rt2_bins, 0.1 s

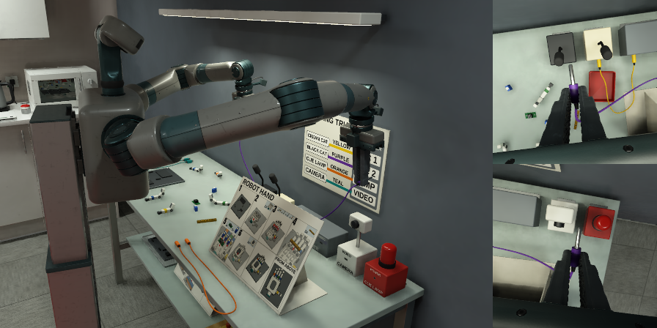R 731 -287 1155, 13 2 -99, 23 -97 1, 13. L 584 278 1160, 14 2 -99, 22 -97 1, 13. Base. Camera -11 -1287 1638, 33 88 -34, 94 -34 1

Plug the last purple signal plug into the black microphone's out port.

0 128 128 128 128 128 128 254 128 128 128 128 128 128 255 128 128 128
